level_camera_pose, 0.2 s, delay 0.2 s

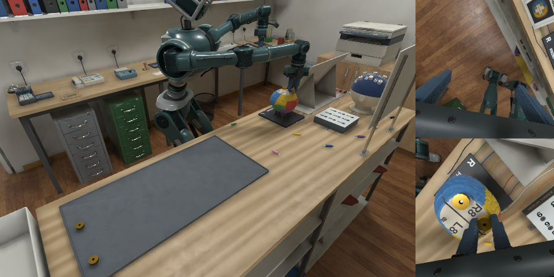R 434 476 1161, 0 100 0, 99 0 13, 22. L 319 358 1524, 0 100 0, -12 0 -99, 110. Base. Camera 642, -1 56 83, 100 2 0
R608619540500600500599500513022 L580590631500600500488500401110 B500500500

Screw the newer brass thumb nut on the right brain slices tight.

R608619540500600500568500427013
